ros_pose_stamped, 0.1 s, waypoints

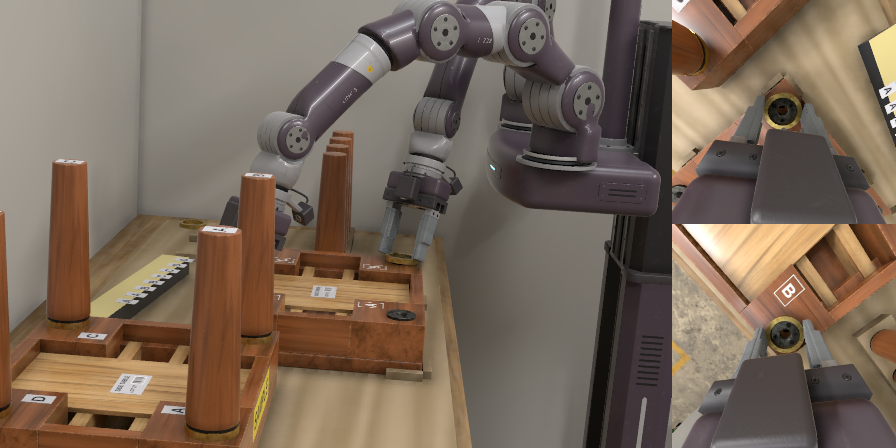R 302 248 948, 18 31 -93, 86 -51 0, 53. L 539 540 948, 27 22 -94, 64 -77 0, 53. Base. Camera 344 2016 1391, 4 -97 -22, -100 -5 6
right_pose: {position: {x: 0.3020, y: 0.2478, z: 0.9480}, orientation: {x: -0.854, y: -0.487, z: -0.158, w: 0.089}}
right_gripper: {position: 0.0527}
left_pose: {position: {x: 0.5388, y: 0.5399, z: 0.9477}, orientation: {x: -0.926, y: -0.333, z: -0.166, w: 0.061}}
left_gripper: {position: 0.0533}
base: {forward: 0.0000, left: 0.0000, turn_left: 0.000}

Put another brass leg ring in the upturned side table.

right_pose: {position: {x: 0.3017, y: 0.2485, z: 0.9465}, orientation: {x: -0.860, y: -0.490, z: -0.122, w: 0.070}}
right_gripper: {position: 0.0437}
left_pose: {position: {x: 0.5402, y: 0.5418, z: 0.9456}, orientation: {x: -0.932, y: -0.336, z: -0.129, w: 0.045}}
left_gripper: {position: 0.0441}
base: {forward: 0.0002, left: -0.0008, turn_left: 0.000}
